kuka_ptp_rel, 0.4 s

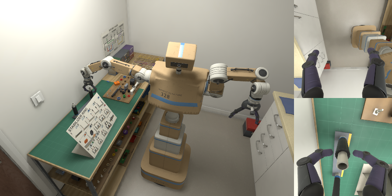R joints 3 106 -86 49 -11 57 -12, 32 -810 112, 1 0 -100, -6 100 0, 48, tips 0 -33 130, 0 32 130. L joints 143 -13 81 114 84 55 -109, 222 454 385, 0 0 -100, 0 -100 0, 126, tips 0 75 146, 0 -74 147. Torso joints 525. Base. Camera 1103 130 1164, -72 -25 -65, -33 94 1

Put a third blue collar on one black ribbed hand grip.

R: PTP_REL {A1 0.51, A2 12.06, A3 -1.70, A4 8.99, A5 1.57, A6 3.18, A7 -5.39}
R: GRIP(43.1)
R: SET_thumb({thumb_x 0.0, thumb_y 2.6, thumb_z 0.4})
R: SET_index({index_x 0.0, index_y -5.1, index_z -1.0})
L: PTP_REL {A1 -0.01, A2 0.06, A3 -0.02, A4 -0.01, A5 -0.02, A6 -0.01, A7 -0.06}
